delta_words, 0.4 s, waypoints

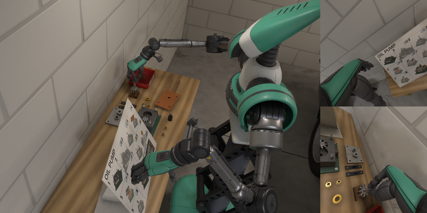R -27 1023 1333, 0 100 0, -87 0 -49, 0, tips 15 36 124, 24 47 124, 6 57 126, -10 40 60, -21 39 55. L 67 790 554, 0 100 0, 100 0 -9, 96, tips 15 12 123, 21 -106 124, 4 -106 125, -13 -107 122, -28 -104 102. Base. Camera 1132, 7 67 74, 99 -11 0

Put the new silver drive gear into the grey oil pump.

R up 8 close 1t501510497i500501500m500493497r500501497l501501498 L right 0 B500500500
